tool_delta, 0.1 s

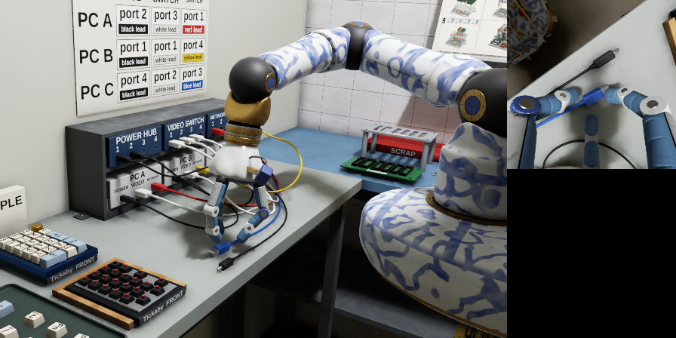R -24 348 775, -11 98 -17, -99 -10 7, 36, tips 0 -26 146, 23 13 146, -22 13 147. Base. Camera 383, 2 29 96, 100 -6 0

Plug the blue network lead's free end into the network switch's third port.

R500501502500500502500i500500500m500500500 B500500500
